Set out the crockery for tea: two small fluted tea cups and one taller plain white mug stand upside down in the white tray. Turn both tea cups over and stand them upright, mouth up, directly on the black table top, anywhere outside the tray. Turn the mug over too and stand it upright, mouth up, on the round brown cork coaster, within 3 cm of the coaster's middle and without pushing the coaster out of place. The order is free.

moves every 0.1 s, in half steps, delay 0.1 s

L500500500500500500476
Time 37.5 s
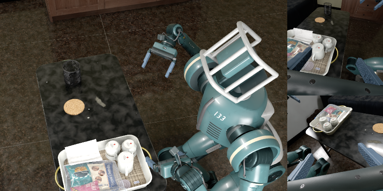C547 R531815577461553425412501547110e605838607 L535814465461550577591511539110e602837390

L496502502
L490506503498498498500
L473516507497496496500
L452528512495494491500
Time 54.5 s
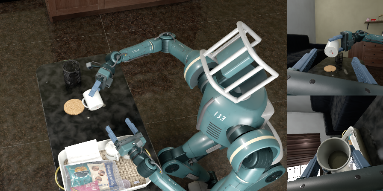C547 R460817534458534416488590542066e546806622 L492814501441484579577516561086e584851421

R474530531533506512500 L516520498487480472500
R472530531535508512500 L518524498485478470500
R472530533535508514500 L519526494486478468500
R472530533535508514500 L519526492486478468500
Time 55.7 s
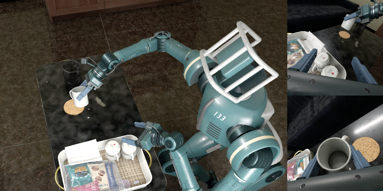C547 R443835554434565461481535592066e540804619 L505826499423545546551500586081e575845420

R474528533533506512500 L527520497487482470500e457478521
R472534535535506514500 L526524499485482470500e458480531
R474542533535506514500 L524530501485482470500e455472521
R479552528529506510500 L516534500487482474500e459466509
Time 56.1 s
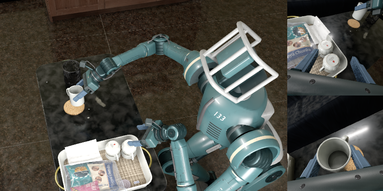C547 R438842561427565481483510598066e538808617 L510832499430564530539499592080e566840424

R483558520519506506500 L508534501490486481500e469472502
R493552511510502503500 L504524502495494489500e482480498
R498536504504500502500 L500512502498498496500e491486493
R500516500
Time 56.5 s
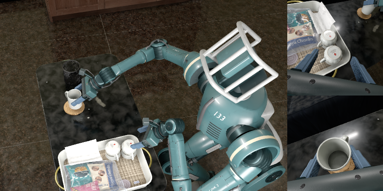C547 R435852563424564488485500599066e538812614 L511837499434572522532500595080e561835424

R500510500
hold
hold
hold
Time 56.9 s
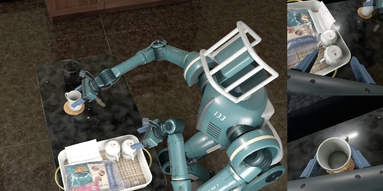C547 R435854563424564488485500599066e538813614 L511837499434572522532500595080e561835423

hold
hold
R500496498
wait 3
R500504500
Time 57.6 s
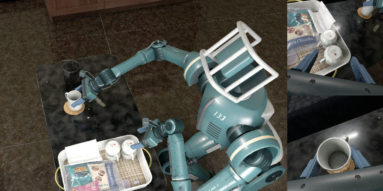C547 R435853563424564488485500599066e538813614 L511837499434572522532500595080e561835423

R502510500
R502512500
R500508500
hold
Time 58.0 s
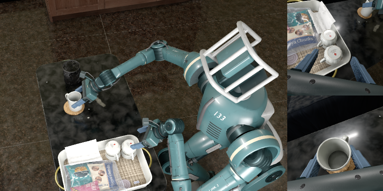C547 R436855563424564488485500599066e538814614 L511837499434572522532500595080e561835423

hold
R500502500500500500524 L496512502e499496494
R500500500 L489524505e497492488
L481538506e492482481
R500496500 L477548507e490478479
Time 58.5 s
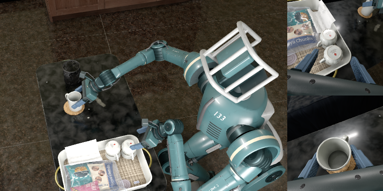C547 R436855563424564488485500599081e538814614 L510840499434572522532500595080e561833421

R508488501 L473556509e495490487
R518474504 L475554509
R532458506 L479548508
R539444507 L483538506
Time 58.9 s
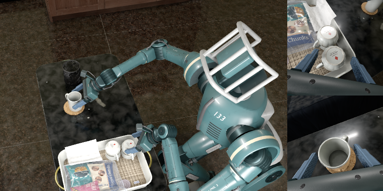C547 R438851564424564488485500599090e540810617 L504852501434572522532500595080e561833420

R544442505 L490524503
R540444505 L494510501500500500460
R528460503 L498502500500500500460
R516478502 L500502502500500500460
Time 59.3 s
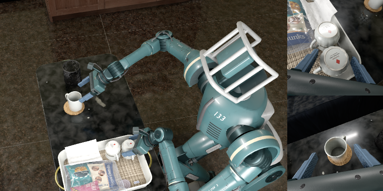C547 R447839565424564489485500599090e544801623 L502856502434572522532500595073e561834421

R506494501 L500502500500500500460
R502498500 L500502500500500500490
L500502500500500500490
L500502500500500500490
hold
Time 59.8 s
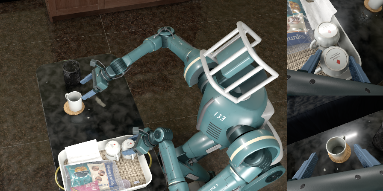C547 R448837565424564488485500599090e544800623 L502856502434572523532500595065e561834421

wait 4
R500502502
hold
hold
hold
R500498496498500500500 L500490496
R503496490494498501500 L503476492
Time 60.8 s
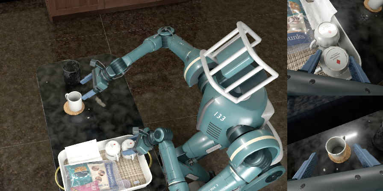C547 R448838565424564488485501599090e545800623 L502856501434572523532500595065e561834420

R506490481486498502500 L504446486
R509486473480496502500 L504426480502500498500
R510482471478496501500 L498418482509496495500
R510482471478496501500 L490424487517492490500
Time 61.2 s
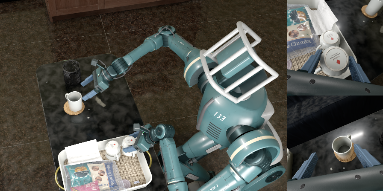C547 R449835560424561478483513598090e546799624 L503842498435572524531497595065e559829418

R512484469477496503500 L478440495524488487500
R512484469475496503500 L470458500530486483500
R510482469476496501500 L467468504532484482500
R510482469478496501500 L467470506532484482500
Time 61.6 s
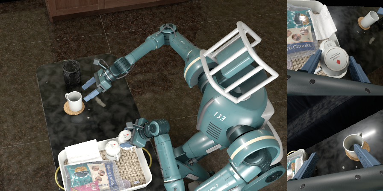C547 R452831554424555466480529594090e547797625 L497832498441574533520474595065e556828420

R512482469477496503500 L467468506532486482500
R512484471477496503500 L467470506532486482500
R510482471476494501500 L469472506532484482500
R512482469476494501500 L469472506532484482500
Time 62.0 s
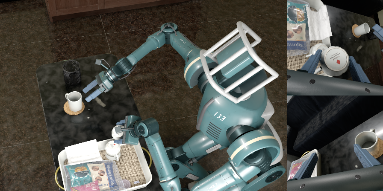C547 R454828547424547455476544587090e548796626 L490825499447573544505451587065e555828424

R512482471477496503500 L467472506532484484500
R512482471477496503504 L467474506532484484500
R510482471478496501500 L467476506532484482500
R512482469476496501500 L467478506532486482500
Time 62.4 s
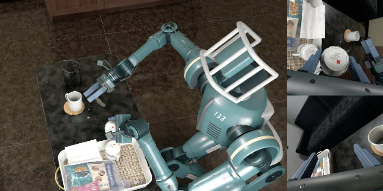C547 R456824541425538446473557577094e549797626 L483820500451568555488432573065e553828429

R512482471475496503500 L467480504530486481500
R512482471477496503500 L467480506530484483500
R512480471478496501500 L465480506532484484500
R512480471478496501500 L465484506532484482500
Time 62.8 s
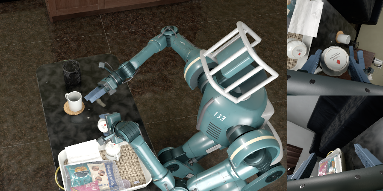C547 R459820535426526439470569566094e549802625 L476815502453560564471420553065e552827433

R511482473477496503500e508552487 L467486504532484482500
R511482473475496503500e510562483 L467486506532484482500
R511480473475496503500e511564479 L465488504532486482500
R509480473477496503500e509562477 L465488504532486482500
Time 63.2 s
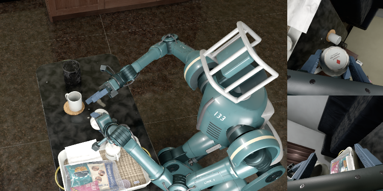C547 R461816529427514433467579552094e551814622 L468813503453551572455416530065e551827438

R509480473477496503500 L465490504532484484500
R511482473476496501500 L465492506530484483500
R511482473476496501500e508554469 L465492504530484481500
R511482473477496503500 L465492504532484482500
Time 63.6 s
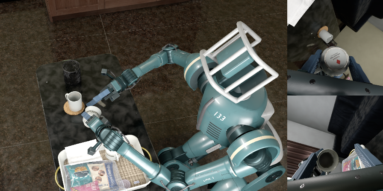C547 R463812523429501429465586537094e553825616 L461810503450540577442419504065e550827443

R511480475477496503500 L465494504532484482500e497496512
R511482477480496502500 L467494504530486483500e494492501
R508488483484498500500 L476494501522490488500
R505492489490498501500 L486496498511494493500
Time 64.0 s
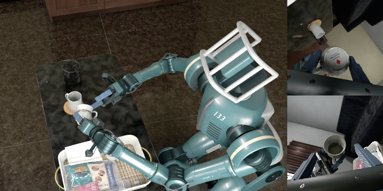C547 R465809518431490428463590523094e554833610 L454809504447529580434427482065e550826444

L494498499
L500500502502498500500
hold
L500500500
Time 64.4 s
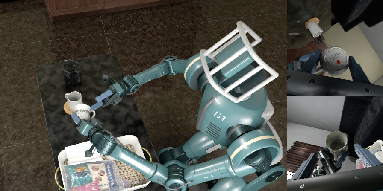C547 R465808518431488428463590521094e554834610 L454809504446528579433428479065e550826445

R498500498
R491500491
R478500481
R464498467
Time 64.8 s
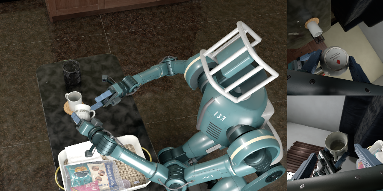C547 R463808516431489428463590521094e551835608 L453809504446528579433428479065e550826445

R455496458
R457498459
R464500465
R478500479
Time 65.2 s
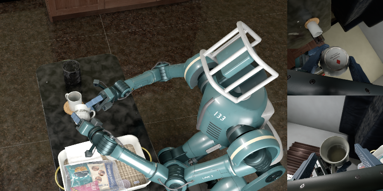C547 R455808508431488428462590521094e542837599 L453809504446528579433428479065e550826445

R489500491
hold
hold
R500500500500500500460
R500500500500500500460
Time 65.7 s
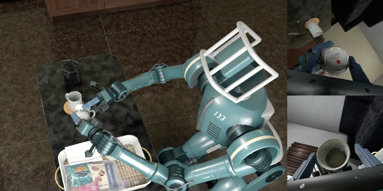C547 R453808506431489428462590521094e541837597 L453809504446528579433428479065e550826445

R500500500500500500460
R500500500500500500460
R500500500500500500460
R500500500500500500460
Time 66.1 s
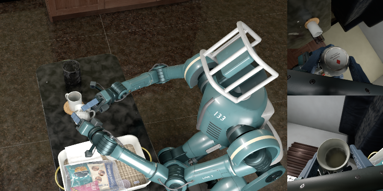C547 R453807506432488428462590521067e541837597 L453809504446528579433428480065e550826445

R500500500500500500490
R500500500500500500490
R500502498500500500490
hold
hold
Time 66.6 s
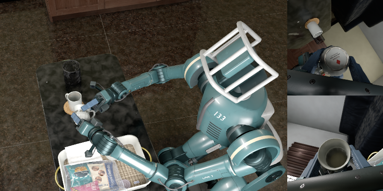C547 R453807506432488428462590521066e541837597 L453809504446528579433428480065e550826445

R500500500
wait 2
L502498502500502500521
hold
L500500500
hold
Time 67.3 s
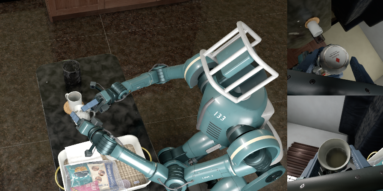C547 R453808506431489428462590521066e541837597 L454809504446528580433428480086e549825445

hold
hold
R498500502 L503500494
R495502507 L510496487
R490504515 L520490468
